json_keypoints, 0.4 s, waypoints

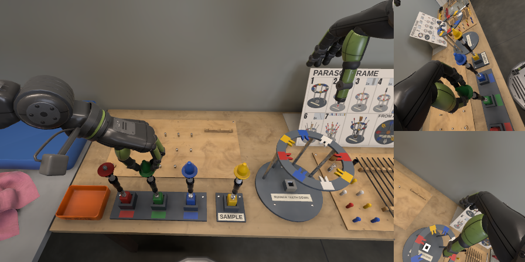R 423 -253 412, 0 0 -100, 100 0 0, 96, tips 15 -12 123, 21 106 124, 4 106 125, -13 107 122, -28 104 102. L 330 118 238, 0 0 -100, -23 97 0, 20, tips 15 -28 125, 24 -63 126, 7 -63 126, -10 -41 66, -22 -40 59. Base. Head 0 49. Camera 100 -1 619, 66 0 -75, 0 -100 0
{"right": {"points": [423.3, -252.9, 531.7, 365.0, -252.7, 411.8, 481.0, -252.9, 411.6], "thumb": [14.9, -12.0, 123.1], "index": [21.1, 105.7, 124.2], "middle": [3.9, 106.3, 125.3], "ring": [-12.6, 106.7, 121.6], "little": [-28.2, 104.4, 102.2]}, "left": {"points": [330.2, 118.9, 358.4, 325.2, 137.8, 238.3, 334.2, 99.1, 238.4], "thumb": [14.9, -28.3, 124.7], "index": [24.0, -63.4, 125.5], "middle": [6.5, -62.6, 126.0], "ring": [-9.8, -40.6, 65.9], "little": [-21.5, -39.5, 59.3]}, "base": [0.0, 0.0, 0.000], "head": [-0.001, 0.850]}

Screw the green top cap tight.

{"right": {"points": [423.0, -252.3, 531.9, 364.7, -252.2, 412.0, 480.7, -252.3, 411.8]}, "left": {"points": [330.1, 117.6, 357.9, 332.7, 129.6, 238.0, 326.6, 107.9, 237.8], "thumb": [16.3, -44.7, 120.2], "index": [23.1, -53.2, 123.5], "middle": [5.5, -57.0, 122.9], "ring": [-9.8, -40.6, 62.9], "little": [-20.5, -39.5, 56.3]}, "base": [0.0, 0.1, 0.000]}
